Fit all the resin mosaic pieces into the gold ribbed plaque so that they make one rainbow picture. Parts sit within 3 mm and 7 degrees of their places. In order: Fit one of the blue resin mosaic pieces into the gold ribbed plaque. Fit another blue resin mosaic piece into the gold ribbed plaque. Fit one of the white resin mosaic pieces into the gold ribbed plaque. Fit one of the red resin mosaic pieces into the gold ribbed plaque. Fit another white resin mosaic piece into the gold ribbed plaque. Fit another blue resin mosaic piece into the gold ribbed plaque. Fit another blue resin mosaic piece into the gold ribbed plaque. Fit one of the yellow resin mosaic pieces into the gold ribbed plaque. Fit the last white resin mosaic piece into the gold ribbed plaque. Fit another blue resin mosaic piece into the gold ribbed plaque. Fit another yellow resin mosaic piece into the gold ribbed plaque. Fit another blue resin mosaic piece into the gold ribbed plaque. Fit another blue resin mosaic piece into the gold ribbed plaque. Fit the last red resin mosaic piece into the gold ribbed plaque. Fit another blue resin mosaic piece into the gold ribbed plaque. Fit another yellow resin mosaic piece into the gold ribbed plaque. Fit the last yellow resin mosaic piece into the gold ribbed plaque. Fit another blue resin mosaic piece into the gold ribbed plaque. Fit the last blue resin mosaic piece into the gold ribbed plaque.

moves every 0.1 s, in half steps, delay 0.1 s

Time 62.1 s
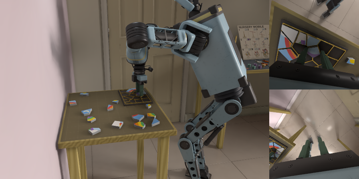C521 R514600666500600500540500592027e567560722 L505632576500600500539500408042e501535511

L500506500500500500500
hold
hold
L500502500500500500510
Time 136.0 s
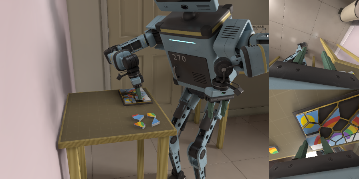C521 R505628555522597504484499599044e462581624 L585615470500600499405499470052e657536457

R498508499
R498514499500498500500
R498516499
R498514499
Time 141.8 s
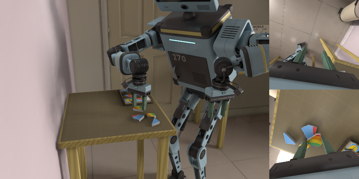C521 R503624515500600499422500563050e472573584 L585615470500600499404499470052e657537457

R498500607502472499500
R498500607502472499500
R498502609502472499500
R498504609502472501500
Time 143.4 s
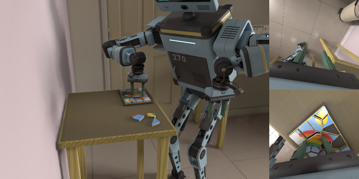C521 R502628566500600501403500522050e459572630 L585615470500600499405499470052e657537457

R498512499
R500510500
R502506501
hold
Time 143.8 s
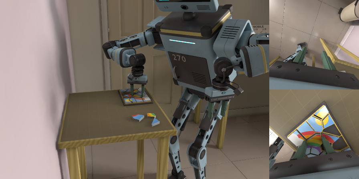C521 R502631566500600501403500522050e459573630 L585615470500600499404499470052e657537457

hold
hold
R500500500500500500510
R500500500500500500505
hold
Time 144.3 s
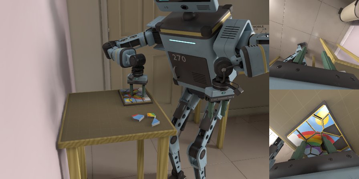C521 R502631566500600501403500522055e459574630 L585615470500600499404499470052e657537457

hold
R500496500
R500488500
R500484492500494500500
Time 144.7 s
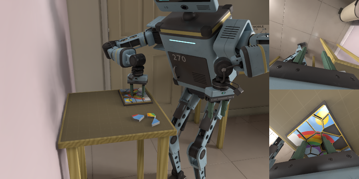C521 R502630566500600501403500522055e459573630 L585615470500600499404499470052e657537457

R506482479500482500500
R510484461500466500500
R515486442500450500500
R523488423500434500494
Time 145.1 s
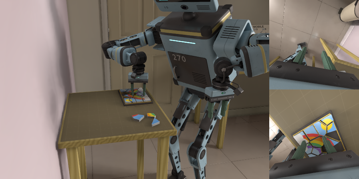C521 R503626560500600501400500504055e459572625 L585615470500600499404499470052e657537457

R525492405500420500500e513486396
R528496396500412500500e521484392
R530498394498412499500e528486396
R530504396498410499500
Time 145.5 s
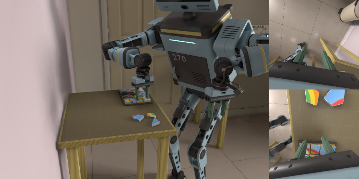C521 R509625539500600501416500446049e462570603 L585615470500600499405499470052e657536457

R528508396498408499500
R527514406500418500500
R524516419500432500500
R516516440498448499500
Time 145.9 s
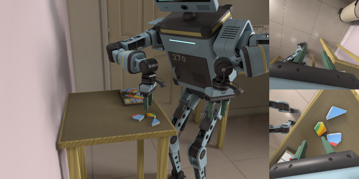C521 R516627518500600501464501407049e470568583 L585615470500600499404499470052e657537457

R508514463498466499500
R505510481498482499500
hold
hold
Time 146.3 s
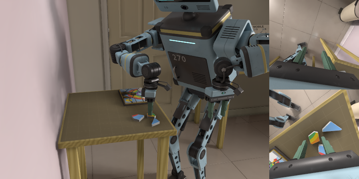C521 R518629510500600501485501401049e476568575 L585615470500600499404499470052e657537457

R498500499500500500500
hold
hold
R500506500
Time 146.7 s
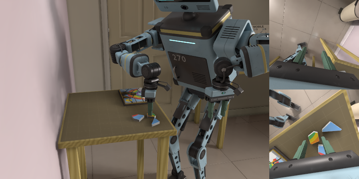C521 R517629510500600501486501401049e476568575 L585615470500600499404499470052e657537457

R500514500
R500518500
R500514500
R500508500
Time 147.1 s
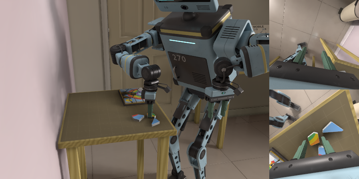C521 R517632510500600501485501401049e476569575 L585615470500600499405499470052e657537457

R500504500
hold
hold
R502500501499500502482
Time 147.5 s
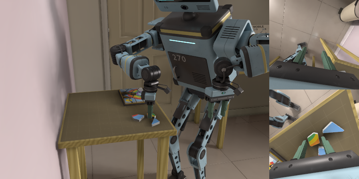C521 R517633510500600501485501401049e476570575 L585615470500600499405499470052e657537457

hold
R500500500500500500500
hold
hold
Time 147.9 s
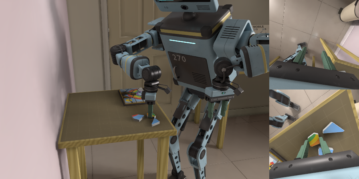C521 R517633510499600500485500401035e476570575 L585615470500600499405499470052e657537457

R500490500500500500495
R499480504
R494476513500502500500
R490476528500506500500
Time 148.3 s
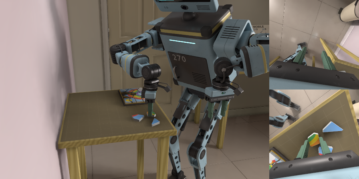C521 R517630511499600500485500401035e475568576 L585615470500600499404499470052e657537457

R483476549500510500500
R476480568500512500500
R468484589500516500500
R464488602502520499500
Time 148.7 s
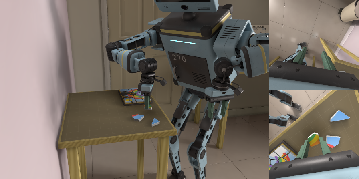C521 R512625526499600500476499403035e467567589 L585615470500600499405499470052e657537457

R465494607502520499500
R465498607502520501500
R463500606502520501500
R463500606502520501500e478488614
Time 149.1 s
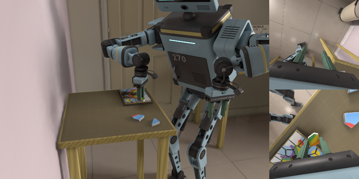C521 R505624546499600500463500407035e460566605 L585615470500600499405499470052e657537457

R463502608500520500500e486484621
R464506604500518500500
R470510589502516499500
R477510570502514501500
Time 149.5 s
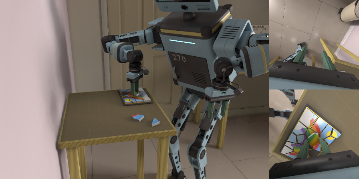C521 R497625569500600500450500413035e457564632 L585615470500600499405499470052e657537457

R483510547500508500500
R490508528500504500500
R496506514
R499502504502502501500
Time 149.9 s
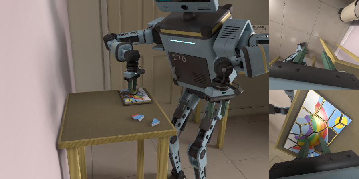C521 R494627578500600500445500416035e459563646 L585615470500600499405499470052e657537457

hold
hold
R500506500
R500512500
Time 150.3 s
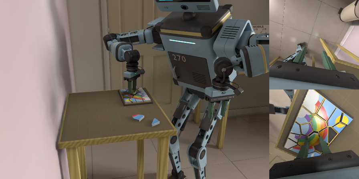C521 R494627578500600501444501417035e459563646 L585615470500600499405499470052e657537457

R501512498
R499510498
R498508499
R500506500498500499500
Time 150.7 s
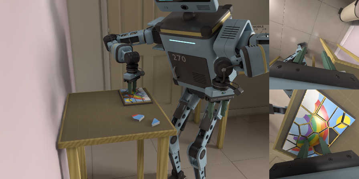C521 R494630578500600501445501417035e459564646 L585615470500600499404499470052e657537457

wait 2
R500500500
hold
R500500500500500500510
R500500500500500500505
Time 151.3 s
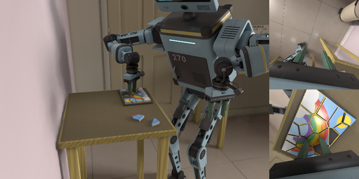C521 R494631578500600500445500417035e459565646 L585615470500600499404499470052e657537457

hold
hold
hold
R500492500
R501484498500498500500
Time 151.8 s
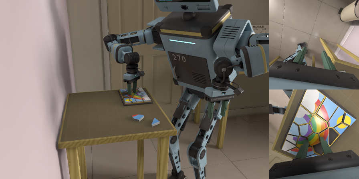C521 R494631578500600500445500417040e459565646 L585615470500600499404499470052e657537457

R506482487500490500500
R510484470500480500500
R518484447500466500500e488494430
R526486426500454500504
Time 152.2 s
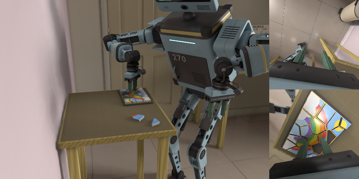C521 R495627573500600500454500411040e457563638 L585615470500600499404499470052e657537457

R532490405500442500500
R535494391500432500500
R539496386500428500500
R541500385500428500500
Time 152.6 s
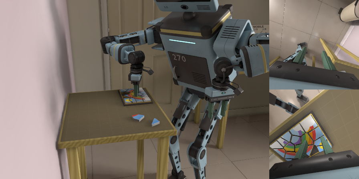C521 R502625552500600501498501400044e458564611 L585615470500600499405499470052e657537457

R541502387498428499500
R539500386498428499500e540490391
R538500388498428499500
R538502388498428499500
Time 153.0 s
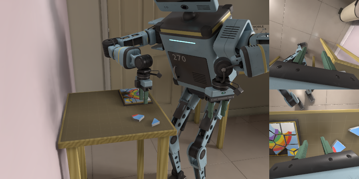C521 R510625530500600501544501410044e464563592 L585615470500600499404499470052e657536457

R539506386498428499500
R538510388498430501500
R532516405499440502500
R524518424500452500500
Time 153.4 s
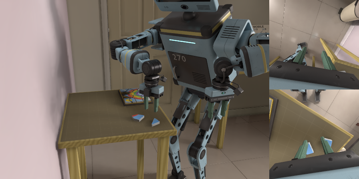C521 R519626506500600501584501446044e478562571 L585615470500600499405499470052e657536457

R515516450498466499500
R508512469498480499500
R502508486498490501500
hold
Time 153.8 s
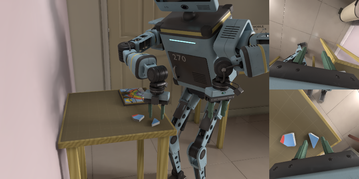C521 R523629494500600501595500470044e488564562 L585615470500600499404499470052e657536457

R500500500
hold
R500500500
R500508500
R499516502
